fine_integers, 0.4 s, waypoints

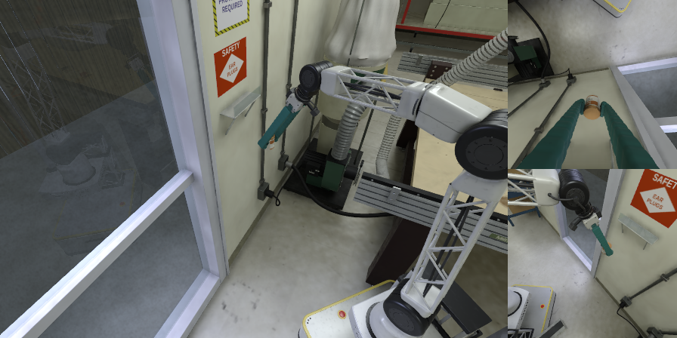R 331 -753 1145, 20 -44 -87, 91 41 0, 53. Camera 757 170 1868, -26 -70 -67, -94 35 0
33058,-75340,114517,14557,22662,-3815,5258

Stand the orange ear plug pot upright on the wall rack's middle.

32132,-81246,129070,13237,23181,-3421,4292
